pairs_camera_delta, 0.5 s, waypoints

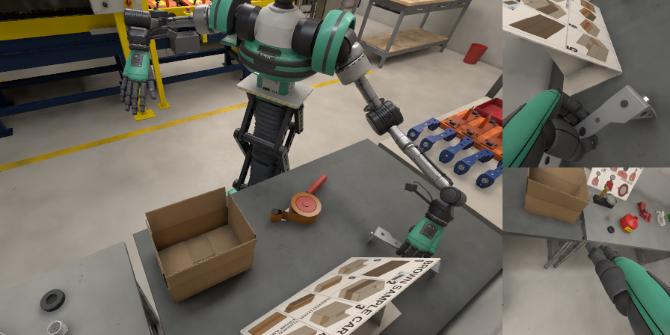R -341 -246 889, -5 55 84, -10 83 -55, 29, tips 55 104 74, 27 143 97, 4 153 102, -18 147 95, -39 122 86. L 478 264 832, -7 71 71, 67 -49 56, 7, tips 16 -33 124, 21 -57 125, 4 -53 124, -13 -54 121, -27 -63 109. Base. Camera 796, 7 -71 -70

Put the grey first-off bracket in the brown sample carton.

R: position x=+0 y=+0 z=+0 grip=-1 thumb thumb_x=+0 thumb_y=+0 thumb_z=+0 index index_x=+0 index_y=+0 index_z=+0 middle middle_x=+0 middle_y=-1 middle_z=+1 ring ring_x=+0 ring_y=+0 ring_z=+0 little little_x=+0 little_y=-1 little_z=+1 | L: position x=+5 y=-63 z=-63 rotation rx=+0.0 ry=+0.1 rz=-0.1 grip=-7 thumb thumb_x=-1 thumb_y=-5 thumb_z=-1 index index_x=+0 index_y=+3 index_z=-1 middle middle_x=+0 middle_y=+0 middle_z=+0 ring ring_x=+0 ring_y=+1 ring_z=+0 little little_x=-1 little_y=+0 little_z=+0 | base forward=+0 left=+0 turn_left=+0.0
